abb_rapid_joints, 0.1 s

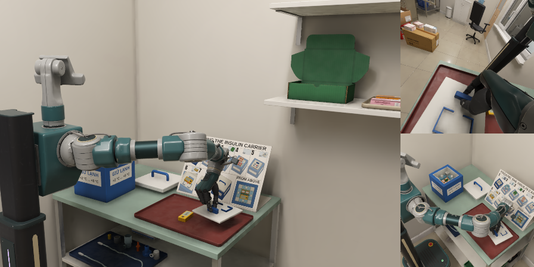R joints 100 59 -120 78 106 -109 -146, 433 -427 75, -6 -25 -97, -97 23 0, 3, tips 15 32 124, 16 55 126, 7 44 63, -10 42 56, -22 41 51. Torso joints 625. Base. Camera -716 -1089 677, 83 52 -22, 54 -84 2
MoveAbsJ [99.6,58.8,-119.7,77.6,106.5,-109.0,-145.8], vmax, fine, tool0;
g_MoveTo 2.8;
Set_thumb [14.7,31.6,124.4];
Set_index [16.2,54.9,126.2];
Set_middle [6.5,44.1,63.4];
Set_ring [-9.9,41.6,56.5];
Set_little [-21.6,41.2,51.5];
Set_torso [624.6];
Set_base [0.0,0.0,0.0];

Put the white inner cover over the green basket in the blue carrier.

MoveAbsJ [99.8,57.5,-115.8,78.6,116.3,-109.3,-128.9], vmax, fine, tool0;
g_MoveTo 0.0;
Set_thumb [17.0,50.2,118.5];
Set_index [19.2,37.1,119.0];
Set_middle [6.5,44.6,63.2];
Set_ring [-10.0,41.7,56.3];
Set_little [-21.3,41.1,51.5];
